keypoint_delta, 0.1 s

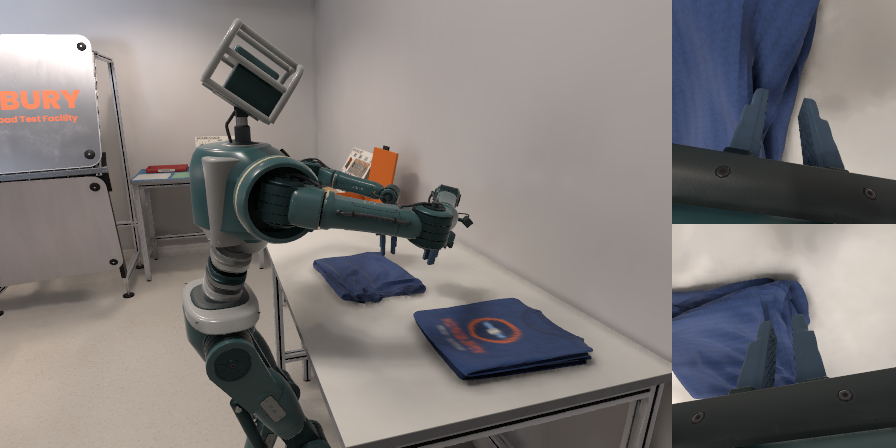R 274 461 1199, -12 95 28, 36 30 -88, 15. L 181 524 1436, 0 100 6, 96 -2 29, 28. Base. Camera 581, 0 28 96, 100 1 0

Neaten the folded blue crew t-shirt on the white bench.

R500500500 L497513502499500497498499500 B500500500
